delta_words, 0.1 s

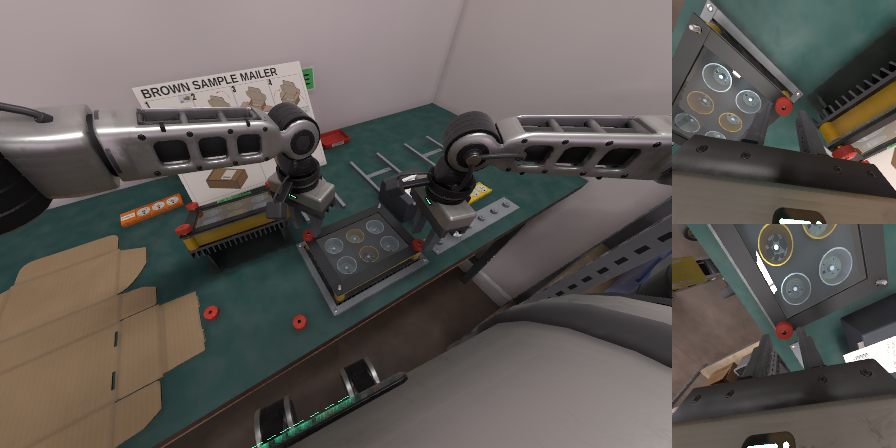R 177 366 274, 0 100 0, -24 0 97, 36. L -61 365 301, 0 100 1, -87 0 50, 36. Base. Head -23 50. Camera 458, 0 77 64, 100 0 0

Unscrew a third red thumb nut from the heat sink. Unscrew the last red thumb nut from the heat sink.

R left 1 down 7 tipaway 0 L down 7 tipaway 0 B500500500
